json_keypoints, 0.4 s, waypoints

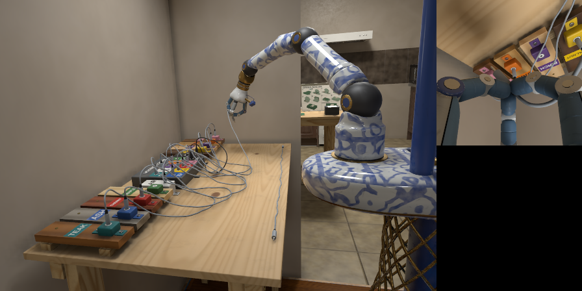R 552 -477 187, 42 -16 -90, 84 45 31, 2, tips 0 -7 130, 9 4 133, -9 4 133. Base. Camera 248 988 395, 25 -94 -23, -97 -24 -6
{"arm": {"points": [502.0, -457.5, 294.4, 542.6, -481.9, 183.6, 561.2, -471.8, 190.4], "thumb": [0.0, -7.1, 130.3], "index": [9.3, 4.1, 132.5], "middle": [-9.1, 4.2, 132.5]}, "base": [0.0, 0.0, 0.000]}

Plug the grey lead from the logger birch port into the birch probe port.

{"arm": {"points": [544.2, -434.6, 297.3, 603.2, -453.1, 194.0, 619.7, -452.5, 205.2], "thumb": [0.0, -6.4, 129.8], "index": [2.4, 1.7, 128.0], "middle": [-2.4, 1.5, 128.0]}}
